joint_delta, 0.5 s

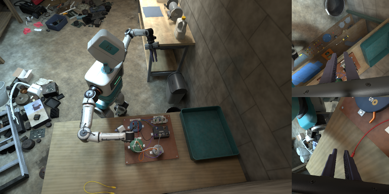R joints 96 67 -95 93 119 -115 -29, 323 -358 146, -56 17 -81, 70 -42 -57, 20. L joints 75 103 -37 119 -58 87 122, 354 365 320, 45 -36 -82, 89 18 41, 20. Torso joints 377. Base. Camera 637 -676 1411, -16 49 -86, 92 39 6

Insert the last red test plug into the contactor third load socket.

R596401328557433503617500 L500503497501501497498500 T501 B500500500
